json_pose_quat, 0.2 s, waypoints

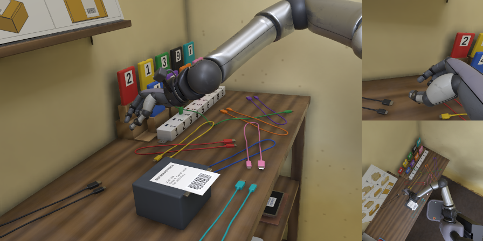R 574 -280 141, 66 30 -69, 51 -85 12, 11, tips 12 23 105, 13 56 105, 6 37 62, -8 34 56. Base. Camera 388 404 419, 10 -92 -38, -99 -7 -8
{"arm": {"position": [0.574, -0.280, 0.141], "rotation": [0.053, -0.880, -0.268, -0.390], "gripper": 0.011, "thumb": [0.012, 0.023, 0.105], "index": [0.013, 0.056, 0.105], "middle": [0.006, 0.037, 0.062], "ring": [-0.008, 0.034, 0.056]}, "base": [0.000, 0.000, 0.000]}

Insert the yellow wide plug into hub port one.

{"arm": {"position": [0.553, -0.304, 0.117], "rotation": [0.105, -0.858, -0.336, -0.374], "index": [0.013, 0.056, 0.106], "ring": [-0.008, 0.034, 0.055]}}
